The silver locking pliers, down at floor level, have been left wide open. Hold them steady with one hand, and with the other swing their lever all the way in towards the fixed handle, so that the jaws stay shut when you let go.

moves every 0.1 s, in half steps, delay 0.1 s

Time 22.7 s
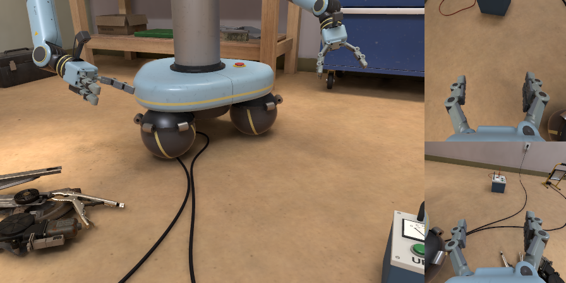C524 R440554449583531454456485411104e383466511 L595556502508575435403521512104e559484607

hold
R494504496505504502500
R487512490515510504500
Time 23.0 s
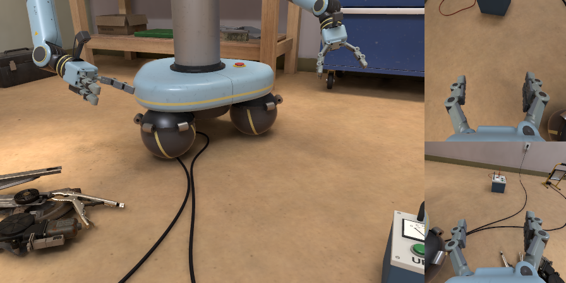C524 R440554449583531454456485411104e383466511 L595556502508575435403521512104e559484607

R474524481532520508500
R459538472551534512500
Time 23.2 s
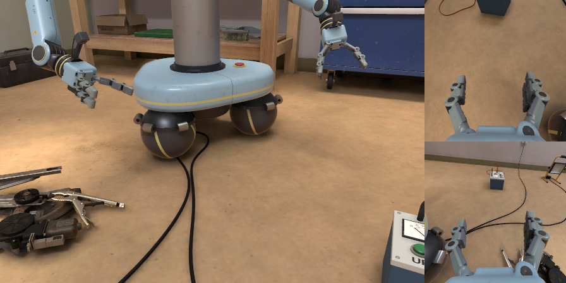C524 R438556447580536452452490413104e383465511 L595556502508575435403521512104e559484607

R450548466560550512500
R447552465560562511500
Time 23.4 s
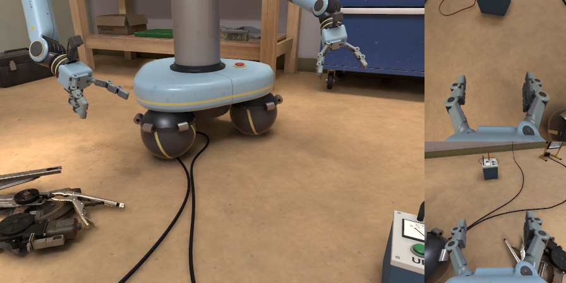C524 R434560444571550451441505420104e381463509 L595556502508575435403521512104e559484607

R450554467555570506497
R454552470552576503489
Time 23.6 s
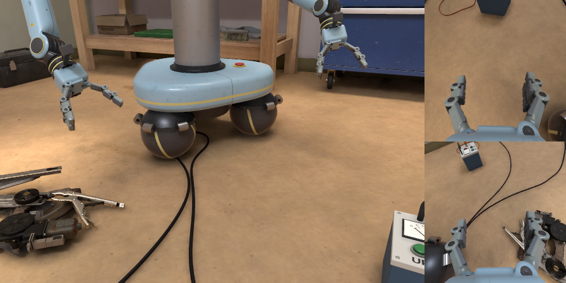C524 R428566440558563447424518438104e379462508 L595556502508575435403521512104e559484607

R463546475544572500500
R470540483532564499500
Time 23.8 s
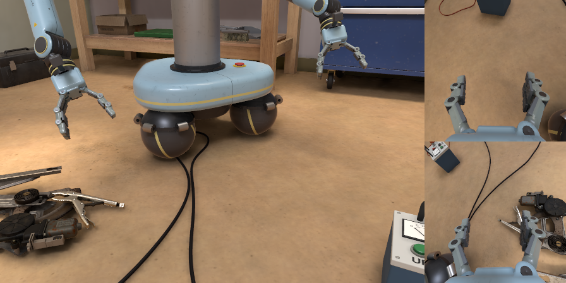C524 R423571438543573446410527465093e380463508 L595556502508576435403521512104e559484607

R478534486526556499500
R476536486524560500490
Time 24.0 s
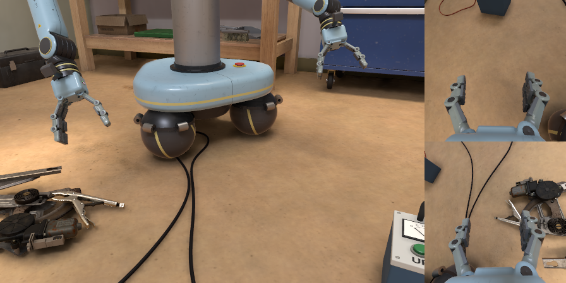C524 R421575436531578446405530489093e382465508 L595556502508576435403521512104e559484607

R476540485527574497500
R474546485529584496487
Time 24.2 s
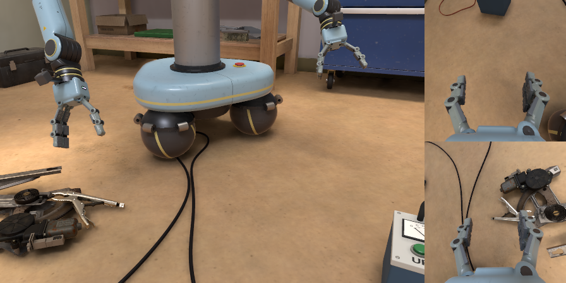C524 R418579435520583448406530513083e384468508 L595556502508576435403521512104e559484607

R475548487530590498500
R478548490526590499490
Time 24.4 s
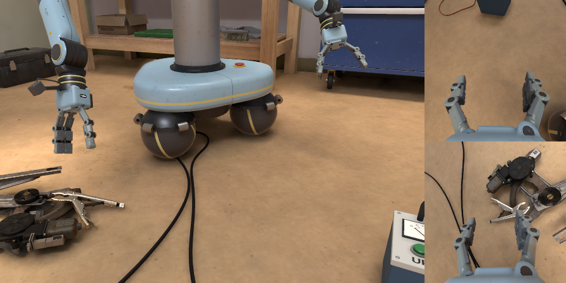C524 R416584433506588453415529545074e388473507 L595556502508576435403521512104e559484607

R480546496525590502500
R484546498526590504500
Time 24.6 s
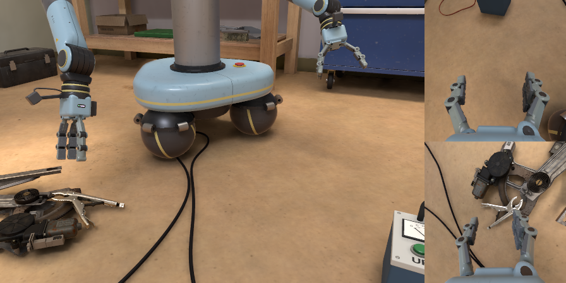C524 R413589432492592462435524572067e393479505 L595556502508576435403521512104e559484607

R487544499525590506500
R492540501525584511500
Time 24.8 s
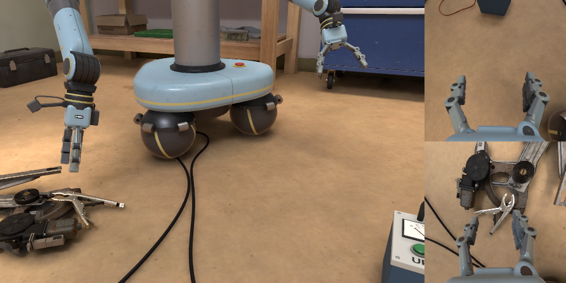C524 R412594432480595476461515591067e399484501 L595556502508576435403521512104e559484607

R495534504524574514500
R497524503519558513500
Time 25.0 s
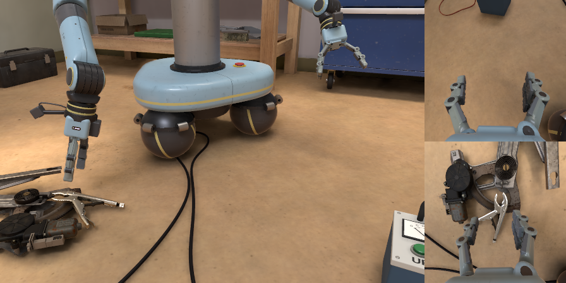C524 R411598433471595491489506599067e406490495 L595556502508576435403521512104e559484607

R496516502513538510500
R498508501507520506500
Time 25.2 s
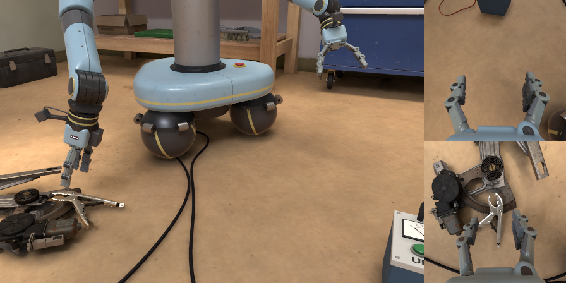C524 R411601433467594503508500600067e413493488 L595556502508576435403521512104e559484607

R498504501503508503500
R500500500
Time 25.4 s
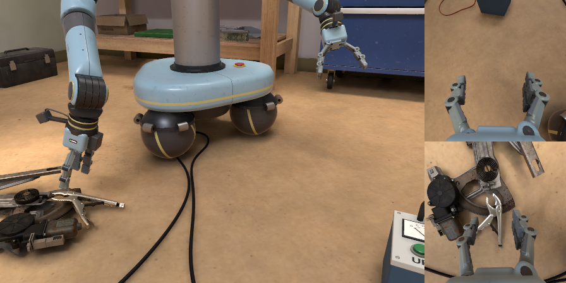C524 R411602433465594507514498599067e415494485 L595556502508576435403521512104e559484607

hold
hold
R497512499500500500495
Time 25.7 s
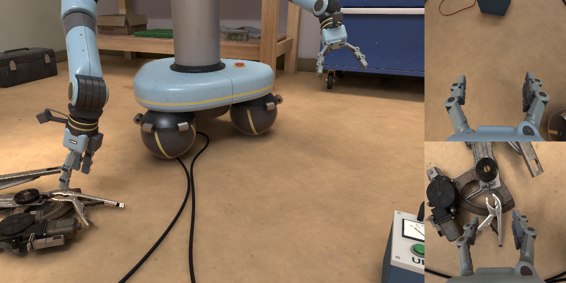C524 R411602433465593508514497599067e416494485 L595556502508575435403521512104e559484607

R495528498500500500491
R493544499
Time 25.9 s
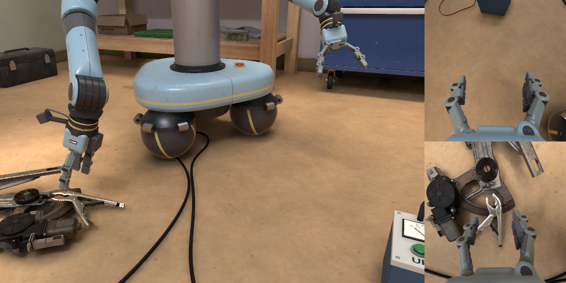C524 R411603433465593508514497599066e416494484 L595556502508575435403521512104e559484607

R489552500
R489552500
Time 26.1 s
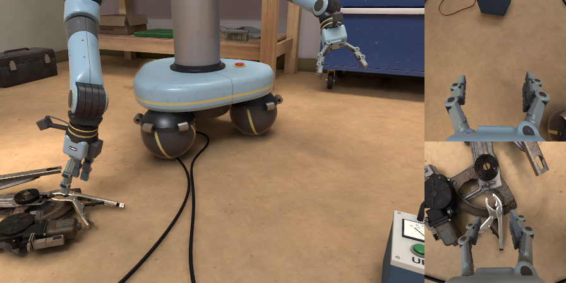C524 R410607433465593508515497599058e420495481 L595556502508576435403521512104e559484607

R494542501
R496526500
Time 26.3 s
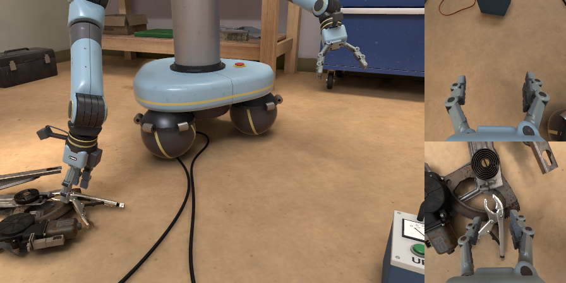C524 R409613433465593508515497599058e425496477 L595556502508576435403521512104e559484607

R498514501
R500506500
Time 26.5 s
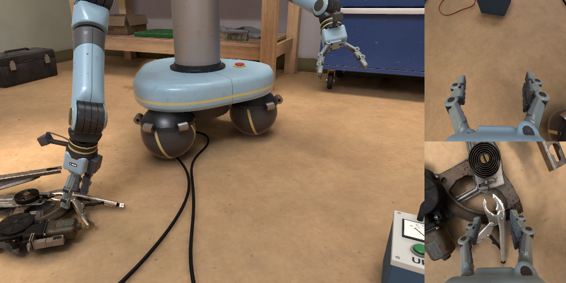C524 R408616433465593508515497599058e428497473 L595556502508576435403521512104e559484607

R501502502
hold
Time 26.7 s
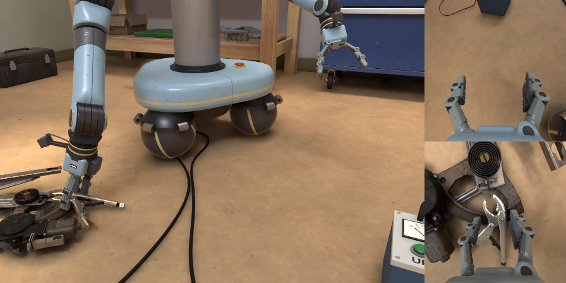C524 R408617433465593507514498599058e429497472 L595556502508575435403521512104e559484607

R501502502502500499460
R501502502502500499460
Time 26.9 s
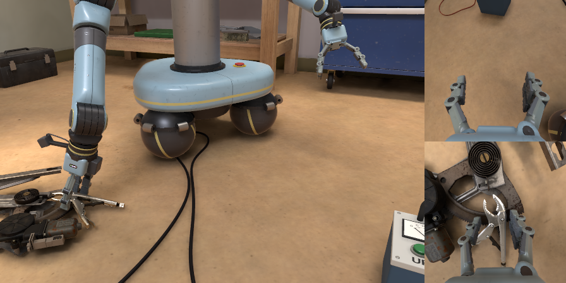C524 R408617433465593507514498599058e429497472 L595556502508575435403521512104e559484607

R501502502502500499460
R501502506502500499460
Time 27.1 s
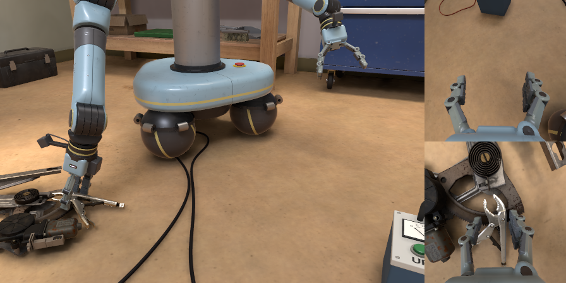C524 R408617432465593507514498599053e429497472 L595556502508575435403521512104e559484607

R500504509502500499460
R498502505502500499490
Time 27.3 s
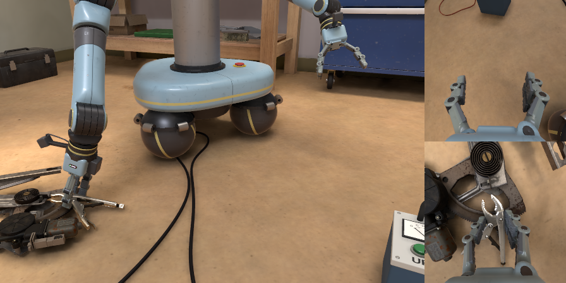C524 R408617432465593507514498599039e429497472 L595556502508575435403521512104e559484607

R500502504502500499490
R500502504502500499490
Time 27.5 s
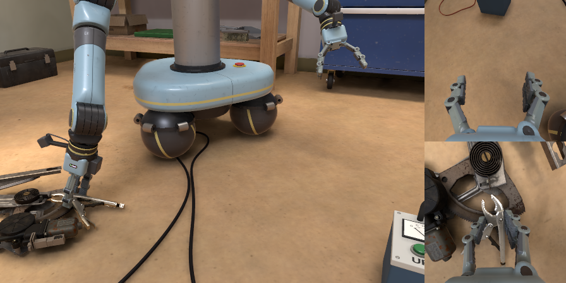C524 R408617433465594507514498599038e429497472 L595556502508575435403521512104e559484607

L500498500
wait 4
R500490504 L492500486497506499500
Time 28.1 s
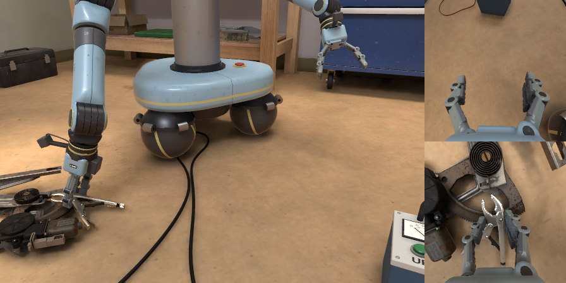C524 R408617433465594507514498599038e429497472 L595556502508575435403521512104e559484607

R503474503 L482500469497512499492
R516446497497498499500 L468498442493522499500
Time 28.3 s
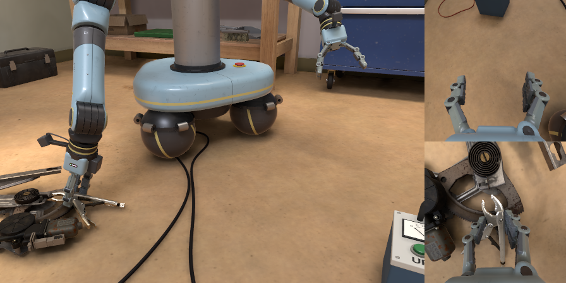C524 R408616433465593508514497599038e428497473 L594556500507575434403521515104e559485606

R534426493494492496500 L454498422490532498483
R551426492484474488500 L445500406489538496500
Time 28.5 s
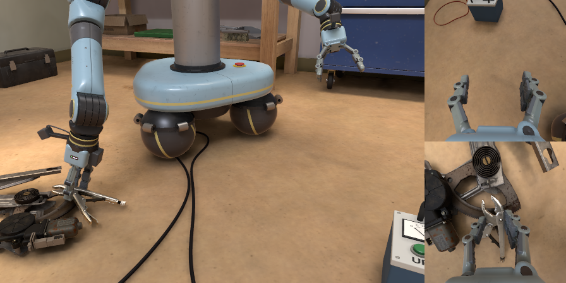C524 R411609433466594506513498599038e423496479 L590556494501573432405523522094e556488602

R568434489475456478500 L441500402489538496483
R587444489470446472500 L440500400488538499500
